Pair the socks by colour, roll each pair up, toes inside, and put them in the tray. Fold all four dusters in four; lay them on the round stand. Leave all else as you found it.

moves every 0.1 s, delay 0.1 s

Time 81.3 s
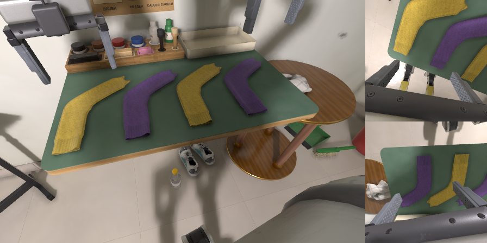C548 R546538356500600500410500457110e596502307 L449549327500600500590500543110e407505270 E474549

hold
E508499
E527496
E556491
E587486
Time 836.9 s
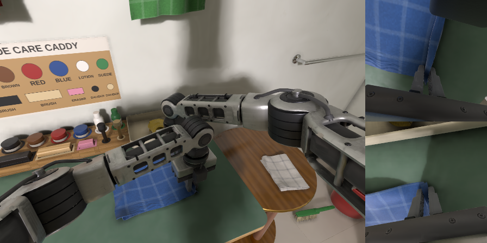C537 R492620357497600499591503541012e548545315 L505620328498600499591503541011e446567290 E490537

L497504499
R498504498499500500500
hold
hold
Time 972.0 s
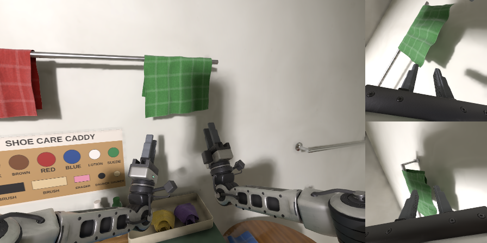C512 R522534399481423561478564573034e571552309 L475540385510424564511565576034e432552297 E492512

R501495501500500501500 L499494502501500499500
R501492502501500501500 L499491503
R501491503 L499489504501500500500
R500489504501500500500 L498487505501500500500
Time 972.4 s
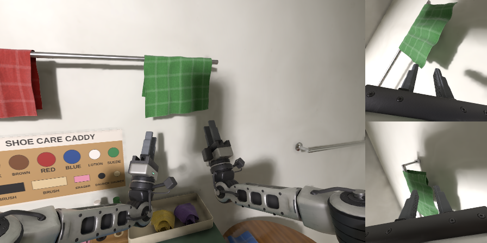C512 R522531400482423561478564574034e570551310 L475536387509423563511563576034e432551297 E492512

R500488505501500501500 L498487506501500500500
R500489506501500501500 L498487506502500500500
R500489507 L498487507
R499489508501500500500 L497488509
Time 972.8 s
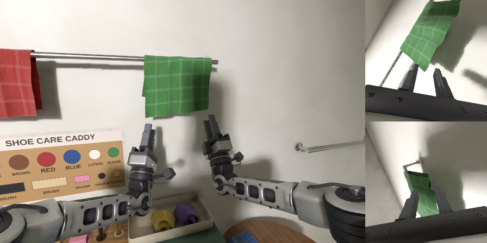C512 R522526403482422560477562575034e568550310 L474530389509421561511562578034e434549297 E492512

R498490508 L497489509
R497492510 L497491510
R496492511 L497492511
R497490509 L497491509
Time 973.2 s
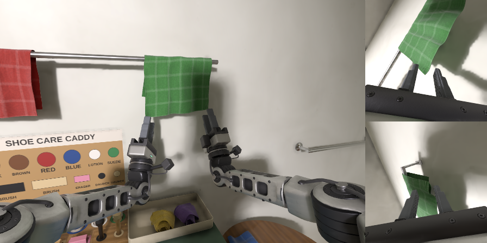C512 R521522407482421559477562575034e562549311 L472526394509421561511562578034e438549298 E492512

R498488506 L499489506
R499487504 L500487503
R500487502 L501487502
R500490501 L500489501
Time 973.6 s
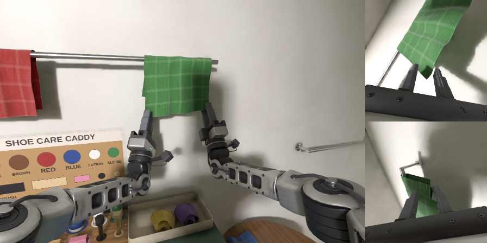C512 R520517409482421559477562575034e559547312 L472522396509421561511562578034e439547298 E492512

R500493500 L500492501501500500500
R500496500
L501500500
hold
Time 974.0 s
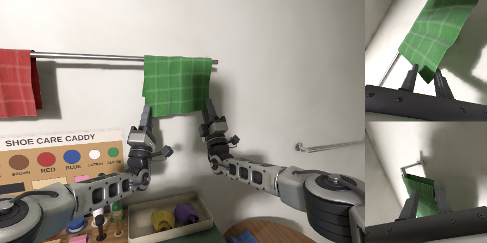C512 R520514409482421559477562575034e560546312 L472519396509421560511561578034e440546298 E492512

hold
hold
R500500500500500500493 L500500500500500500493
hold
R500500500500500500493 L500500500500500500493
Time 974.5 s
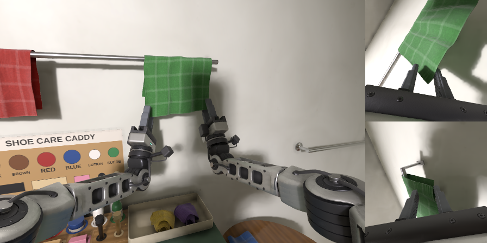C512 R520514409482421559477562575027e560546312 L472519396509421560511561578027e440546298 E492512

hold
R500500500500500500493 L500500500500500500493
hold
R500500500500500500495 L500500500500500500496
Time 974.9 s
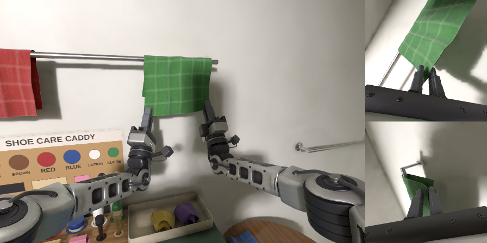C512 R520514409482421559477562575013e560546312 L472519396509421560511561578013e440546298 E492512

hold
R500500500500500500497 L500500500500500500497
hold
L500500500500500500497
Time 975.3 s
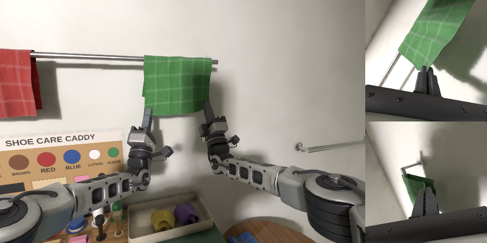C512 R520514409482421559477562575002e560546312 L472519396509421560511561578002e440546298 E492512

hold
R500500500500500500497
L500500500500500500504
hold
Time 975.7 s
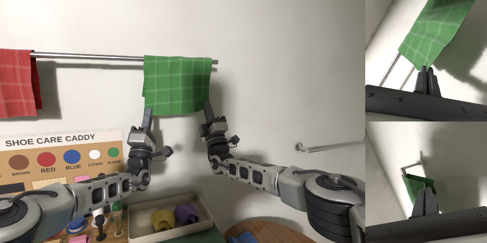C512 R520514409482421559477562575002e560546312 L472519396509421560511561578002e440546298 E492512

R500500500500500500504
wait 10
R502498497498500500500 L501497496497500500500
R504495493495500499500e526487497 L503494491495500500500e475480499
R506491486493500497500 L503488485492499501500
R506490482491500496500 L505487481490498501500
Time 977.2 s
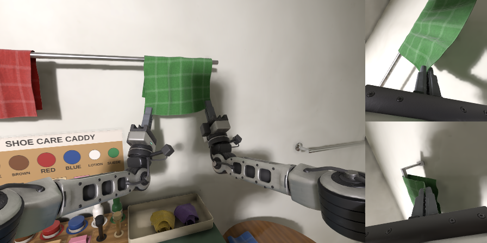C512 R521514407482425563478566572002e565544311 L473518393509424565511565575002e434543298 E492512

R507491481489500496500 L506486478488499501500
R507490480488500496500 L507487478488499502500e474472489
R506492479488500496500 L506489478488499502500e479475489
R505495480489500496500e528485484 L506493479487499501500
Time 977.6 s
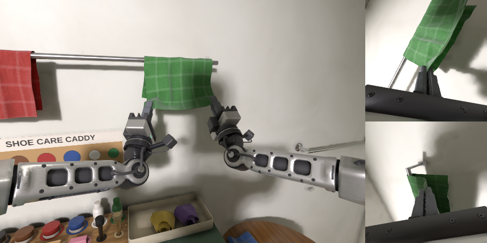C512 R525509398478437575482578560002e583537305 L475512384509437577508578562002e420531294 E492512

R505498481488500496500e524483484 L505495480487499501500
R505499481488500496500 L505496480487499501500
R505500481488499496500 L505497481487500501500
R504500482487499497500 L504497482487500501500
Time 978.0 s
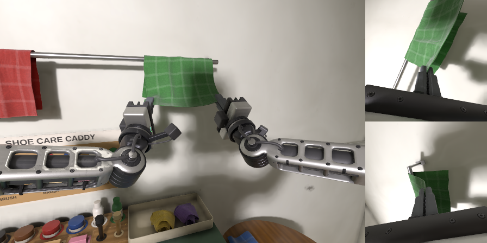C512 R527508389475455586488589543002e597529296 L478509374509456589505590544002e412520288 E492512

R504500482487500497500 L504498482487499501500
R503501482488500496500 L504499481487499501500
R504502482488500496500 L504500482487499501500e496481490
R504502482487500496500 L503500482487499501500e497480489
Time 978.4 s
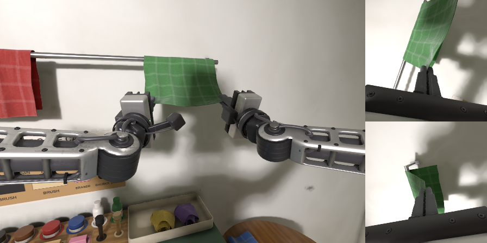C512 R528509380472473592492596526002e603523289 L479509366508474596503597526002e409513284 E492512

R503502482487500496500 L503501481487499501500e498482489
R503503481487500496500 L503502481487499501500
R503503480487500496500 L503503481487500500500
R503504480487500496500 L503503480487500498500
